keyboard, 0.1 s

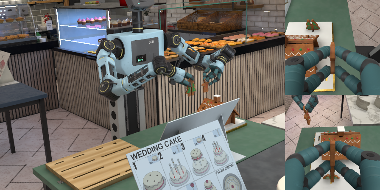R 209 477 1850, 67 53 52, 61 1 -79, 1, tips 19 -8 130, 19 9 131, -19 9 131, -19 -9 130. L 339 539 2086, -61 64 -46, -60 0 80, 1, tips 18 9 131, 19 -9 131, -19 -8 131, -19 9 130. Base. Camera 736, -1 28 96, 100 5 0

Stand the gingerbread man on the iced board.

R> f7 w1 x1 L> x1
